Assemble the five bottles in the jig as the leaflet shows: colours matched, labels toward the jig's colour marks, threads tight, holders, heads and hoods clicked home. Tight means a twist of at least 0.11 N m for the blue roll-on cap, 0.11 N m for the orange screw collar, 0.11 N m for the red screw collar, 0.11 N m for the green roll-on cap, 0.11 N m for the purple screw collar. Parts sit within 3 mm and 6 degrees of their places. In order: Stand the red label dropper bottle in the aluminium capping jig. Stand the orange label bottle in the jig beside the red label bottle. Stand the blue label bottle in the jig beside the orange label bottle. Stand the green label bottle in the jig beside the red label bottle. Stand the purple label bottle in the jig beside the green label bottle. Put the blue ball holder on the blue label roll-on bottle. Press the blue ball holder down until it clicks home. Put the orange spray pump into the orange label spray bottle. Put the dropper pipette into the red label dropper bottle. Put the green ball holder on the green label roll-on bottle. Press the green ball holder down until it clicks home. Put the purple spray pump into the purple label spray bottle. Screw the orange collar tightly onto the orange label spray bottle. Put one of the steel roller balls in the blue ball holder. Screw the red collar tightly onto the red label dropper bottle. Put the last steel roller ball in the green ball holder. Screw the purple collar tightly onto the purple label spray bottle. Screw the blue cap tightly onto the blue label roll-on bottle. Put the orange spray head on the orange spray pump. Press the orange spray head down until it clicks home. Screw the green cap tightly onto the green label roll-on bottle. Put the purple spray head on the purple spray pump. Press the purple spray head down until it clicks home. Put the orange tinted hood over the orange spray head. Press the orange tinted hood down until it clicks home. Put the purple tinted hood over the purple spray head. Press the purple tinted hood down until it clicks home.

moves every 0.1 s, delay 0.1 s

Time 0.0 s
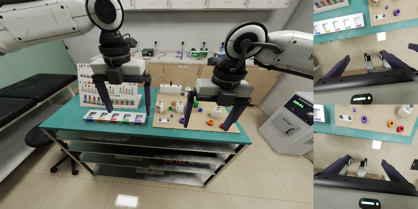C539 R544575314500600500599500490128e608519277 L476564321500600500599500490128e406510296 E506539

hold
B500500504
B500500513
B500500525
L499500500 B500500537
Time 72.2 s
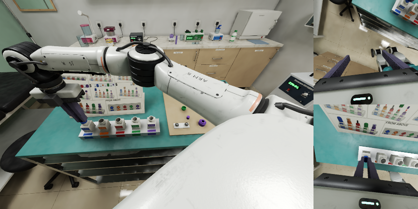C546 R418594320499600500600501506013e494531316 L399561239500600500581500559128e381521172 E464546

hold
R500518501
hold
R501517500
R500514500
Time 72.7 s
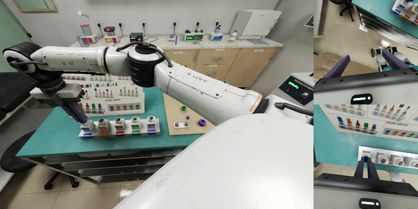C546 R418594320499600500600501506013e494531316 L399561239500600500581500559128e381521172 E464546

R500509500
R500505500
R501500500
R503493501
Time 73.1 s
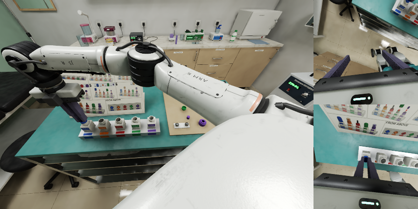C546 R419594319500600500600500506014e494530315 L400561239500600500581500559128e382521171 E464546

R507486503500500500510
R521483510
R535485516
R543488521
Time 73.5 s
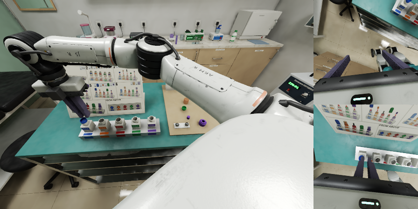C546 R428588323500600500600500506024e503527323 L400561239500600500581500559128e382521171 E464546

R546491523
R547493523
R546493524
R546493525
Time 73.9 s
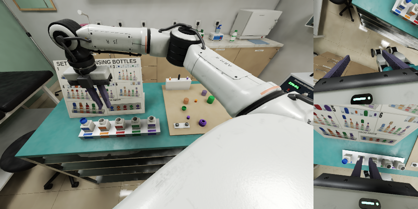C546 R451584335499600500600501506024e523525335 L400561239500600500581500559128e382521171 E464546

R545493526e542496513
R544492526e541494509
R544493527
R543493528
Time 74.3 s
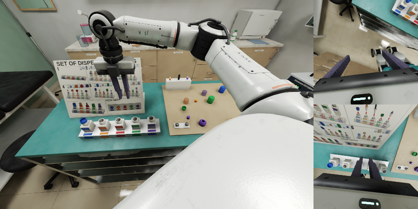C546 R470580347499600500600501506024e543524340 L400560239500600500581500559128e382521171 E464546

R543492529
R542493531
R541494532
R540495533
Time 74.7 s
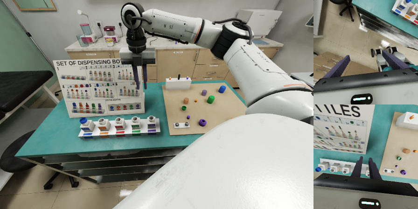C546 R486577359499600500600501506024e558524340 L400560239500600500581500559128e382521171 E464546

R539497534
R537502535
R535507537
R533511539
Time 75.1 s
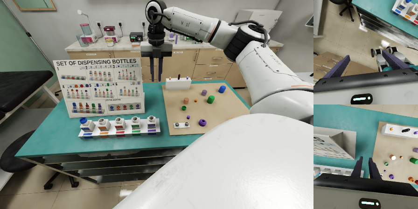C546 R503578375499600500600501506024e568526339 L400560239500600500581500559128e382521171 E464546

R531514539e505502500
R529516541501500499500
R526516542
R522517542
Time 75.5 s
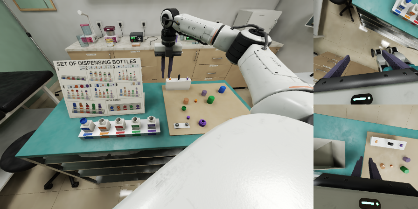C546 R516585393500600499600500506024e567528340 L400561239500600500581500559128e382521171 E464546

R518516540
R511511531
R506507520
R502503511
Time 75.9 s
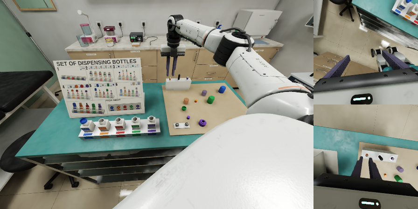C546 R522590406500600499600500506024e558530341 L400561239500600500581500559128e382521171 E464546

hold
hold
hold
hold
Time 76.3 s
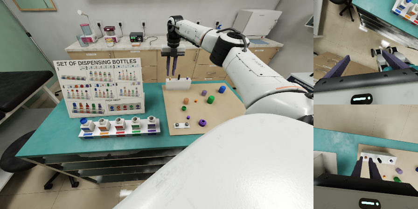C546 R522590408500600500600500506024e556530341 L400561239500600500581500559128e382521171 E464546

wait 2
R501504499
R501509499
R501515499
R500518499
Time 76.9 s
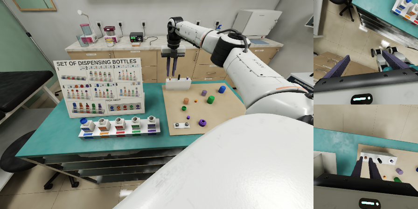C546 R522593407500600500600500506024e558532341 L400561239500600500581500559128e382521171 E464546

R500515500
R500510500
R500505500
hold
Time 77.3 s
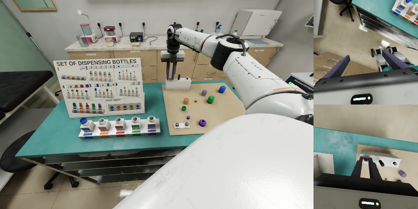C546 R522599407500600500600500506024e558534341 L400561239500600500581500559128e382521171 E464546

hold
R500500500500500500486
hold
hold
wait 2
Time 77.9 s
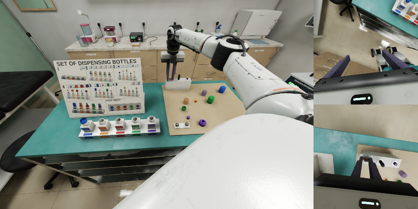C546 R522599407500600500600500506012e559534341 L400561239500600500581500559128e382521171 E464546

hold
hold
R500500500500500500497
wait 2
R500491500
R500481500
R499466500
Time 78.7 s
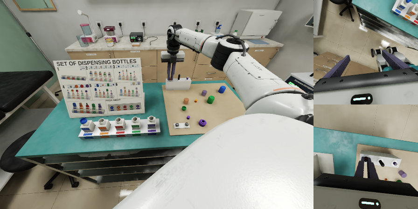C546 R522596407500600500600500506012e558532341 L400561239500600500581500559128e382521171 E464546

R500454500
R498448498
R495450493
R485462480
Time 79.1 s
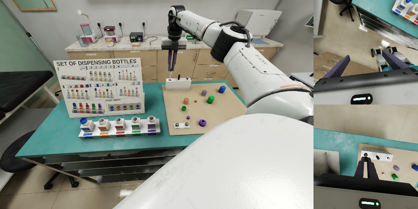C546 R521573406500600500600500506012e554523340 L400561239500600500581500559128e382521171 E464546

R475477466
R470486459
R467489457
R467490457
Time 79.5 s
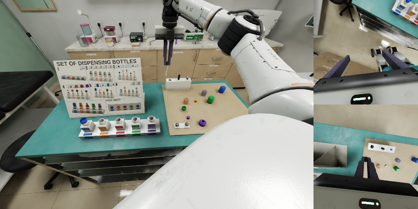C546 R511566392500600501600500506012e560520339 L400561239500600500581500559128e382521171 E464546

R466490457e498492498
R465490457e493485497
R465491458e490486497
R464492459
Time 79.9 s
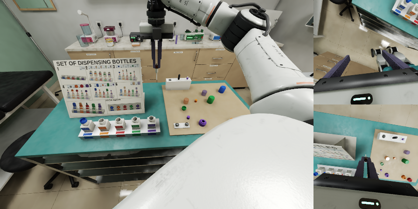C546 R494560371501600501600499506012e558515338 L400561239500600500581500559128e382521171 E464546

R464494459
R463499459
R463504460
R462507462
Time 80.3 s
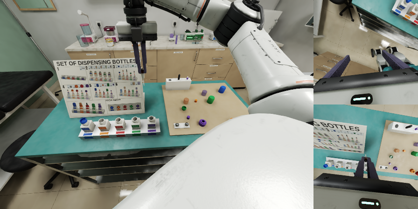C546 R480559355501600501600499506012e548513338 L400561239500600500581500559128e382521171 E464546

R462509463
R461513464e470499495
R461517465e469501494
R461517467e466503492
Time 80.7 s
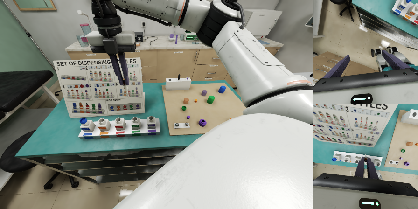C546 R463564338501600501600499506012e534513336 L400561239500600500581500559128e382521171 E464546

R460518469e464504490
R459518471
R461516475
R469512482
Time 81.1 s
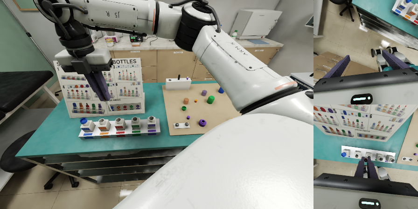C546 R443573324501600500600499506012e517515330 L400561239500600500581500559128e382521171 E464546

R480508489
R491504495
hold
hold
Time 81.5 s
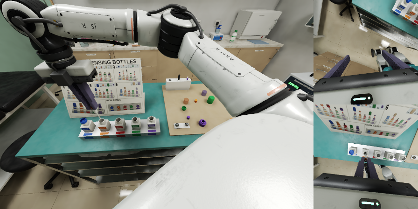C546 R438575320501600500600499506012e512517327 L400561239500600500581500559128e382521171 E464546

hold
hold
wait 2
R499507500500500501500
R499515501
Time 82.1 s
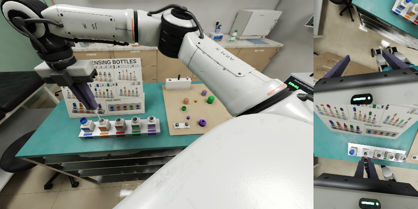C546 R438577320500600500600500506012e512517328 L400561239500600500581500559128e382521171 E464546

R500526501
R500534500
R500533500
R500527500
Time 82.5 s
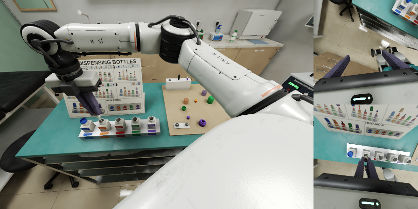C546 R438588321500600500600500506012e513524329 L400561239500600500581500559128e382521171 E464546

R500521500
R500515499
R500507500
R500502500
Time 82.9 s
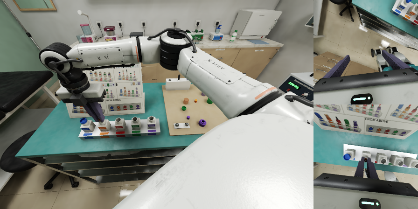C546 R438596321499600500600501506012e513527330 L400561239500600500581500559128e382521171 E464546

hold
hold
R500500500500500500513
hold
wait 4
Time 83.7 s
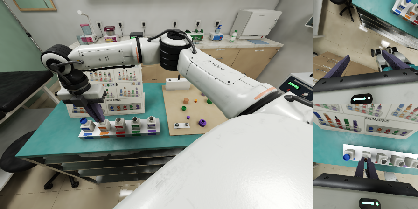C546 R438596321499600500600501506025e513527330 L400561239500600500581500559128e382521171 E464546

hold
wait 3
R500492500
R502484501500500499500
R508474506
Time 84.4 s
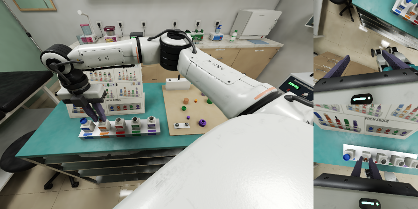C546 R438593321500600500600500506025e513525330 L400561239500600500581500559128e382521171 E464546

R517469511500500500503
R529478520
R539489526
R542495529
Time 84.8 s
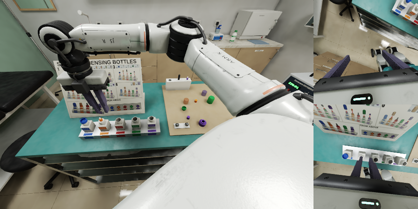C546 R450583329500600501600500506025e525521335 L400561239500600500581500559128e382521171 E464546

R542496530e542498512
R542497530e540498509
R542497529e539499506
R542496530
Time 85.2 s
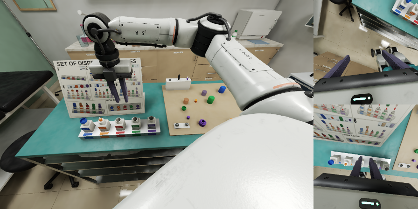C546 R466582341499600500600501506028e544521339 L400561239500600500581500559128e382521171 E464546

R541496531
R540496531
R540497532499500499500
R540497532
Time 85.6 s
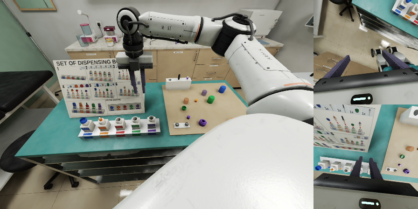C546 R484580354499600500600501506028e559522340 L400560239500600500581500559128e382521171 E464546

R540499532
R540500533
R539501534
R538502535e517501496
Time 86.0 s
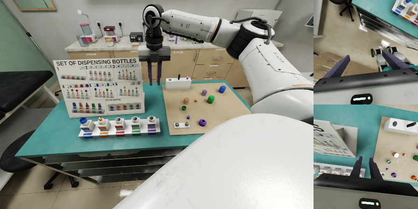C546 R502579369500600499600500506028e570524338 L400560239500600500581500559128e382521171 E464546

R537504535e513500497
R536506535
R536507536
R534507538
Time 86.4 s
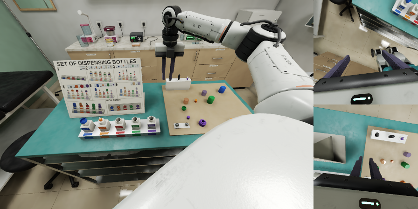C546 R520582387500600499600500506028e575526337 L400561239500600500581500559128e382521171 E464546

R533507539
R530507538
R527506536
R520504529
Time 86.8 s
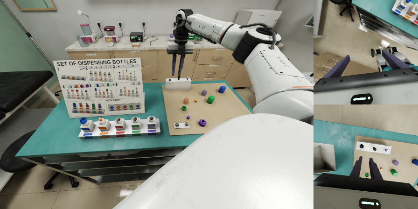C546 R532585401500600498600500506028e570527339 L400561239500600500581500559128e382521171 E464546

R511502519
R504501509
hold
hold
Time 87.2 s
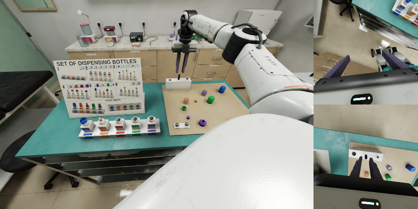C546 R537586408500600499600500506028e565527340 L400561239500600500581500559128e382521171 E464546

hold
hold
hold
hold
R501506500501500500500
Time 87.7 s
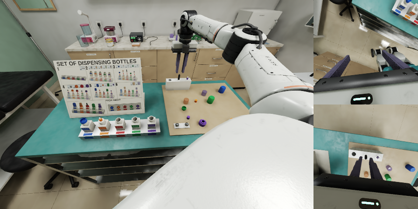C546 R537586408500600500600500506028e565527340 L400561239500600500581500559128e382521171 E464546

R501512500
R501519500
R499524500
R500521500
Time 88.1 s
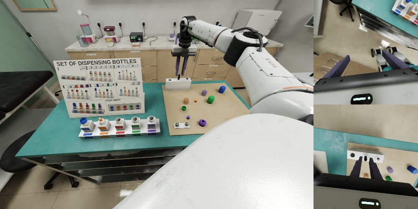C546 R537595408500600500600500506028e568531340 L400561239500600500581500559128e382521171 E464546

R500513500
R500506500
R500502500
hold
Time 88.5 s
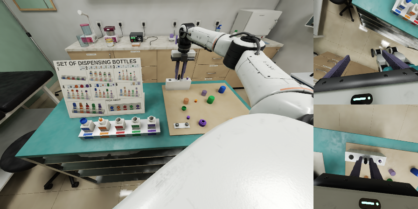C546 R537597408500600500600500506028e568532340 L400561239500600500581500559128e382521171 E464546

R500500500500500500482
hold
hold
hold
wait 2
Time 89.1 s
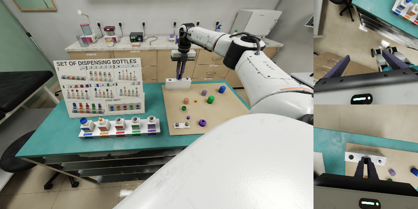C546 R537597408500600500600500506012e568532340 L400561239500600500581500559128e382521171 E464546

hold
R500500500500500500497
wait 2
R500492500
R500482500
R499468500
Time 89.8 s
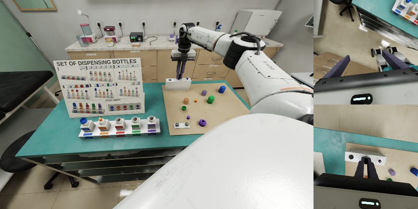C546 R537595408500600500600500506012e568531340 L400561239500600500581500559128e382521171 E464546

R499456500
R499449499
R496450496
R485464484
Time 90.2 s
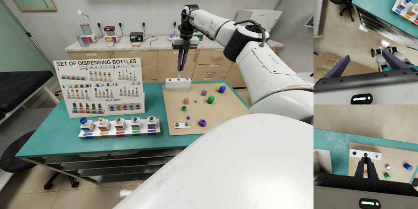C546 R537575408500600500600500506012e564522339 L400561239500600500581500559128e382521171 E464546

R474479472e514490495
R468491465e517495495
R464497462
R463499461
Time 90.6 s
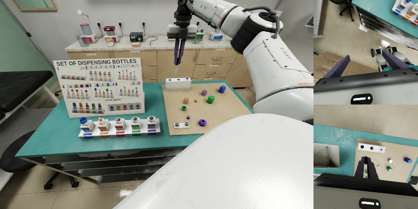C546 R525567396500600501600500506012e570519337 L400561239500600500581500559128e382521171 E464546

R464500461
R463500461
R463500461
R463500461
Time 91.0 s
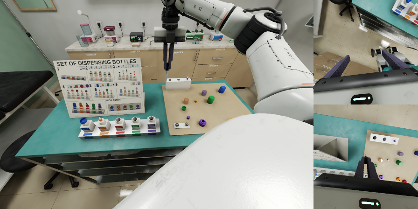C546 R507566376501600501600499506012e569519338 L400561239500600500581500559128e382521171 E464546

R463500461e486493501
R463499461
R464499461
R464500462
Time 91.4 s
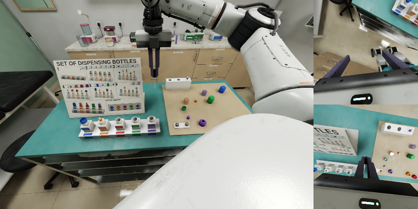C546 R493566361501600501600499506012e561516338 L400561239500600500581500559128e382521171 E464546

R464502462
R465506462
R465509462
R465511463
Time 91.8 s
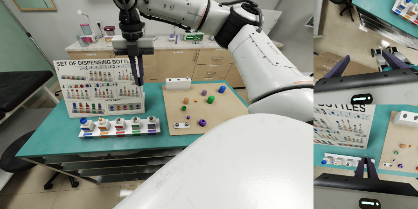C546 R478567344501600501600499506012e549515338 L400561239500600500581500559128e382521171 E464546

R465511464e469496496
R466511464
R468510466
R476508475
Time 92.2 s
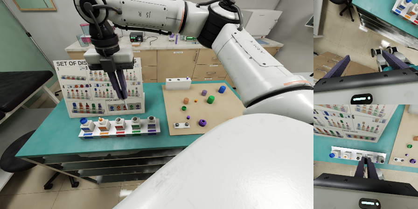C546 R462572328501600501600499506012e534514336 L400561239500600500581500559128e382521171 E464546

R485505484
R493502493
hold
hold
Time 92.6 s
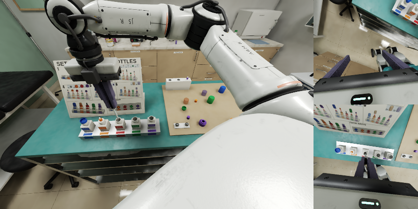C546 R457574322500600500600499506012e530515335 L400561239500600500581500559128e382521171 E464546

hold
hold
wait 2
R500507500
R499515500
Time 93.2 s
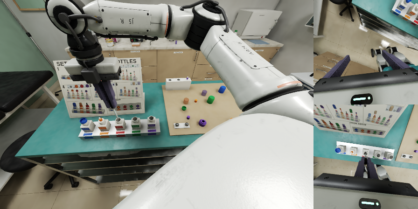C546 R457575322500600500600500506012e530515335 L400561239500600500581500559128e382521171 E464546

R499525501
R500533501
R500532500
R500527500
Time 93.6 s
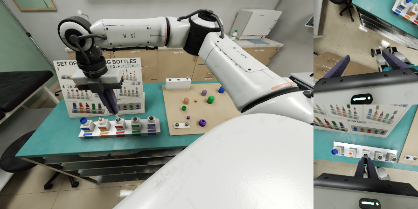C546 R457586322501600500600499506012e530521337 L400561239500600500581500559128e382521171 E464546

R500520500
R500514500
R500508500
hold
